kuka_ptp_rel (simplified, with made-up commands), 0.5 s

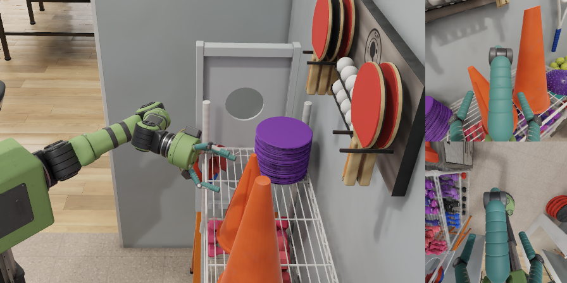R joints 114 41 -100 88 -72 97 -134, 506 -213 63, 0 0 -100, 0 -100 0, 102. L joints 123 84 -92 129 -143 74 -102, 516 414 269, 93 35 -12, 37 -90 22, 102. Torso joints 882. Camera 1144 -315 1031, -56 60 -58, 72 69 2

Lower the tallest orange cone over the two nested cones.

R: PTP_REL {A1 0.04, A2 0.16, A3 0.00, A4 0.43, A5 -0.02, A6 -0.08, A7 0.28}
L: PTP_REL {A1 -3.70, A2 -17.89, A3 -4.53, A4 -10.75, A5 -12.80, A6 0.35, A7 9.32}
SET_torso({t1 0.9})
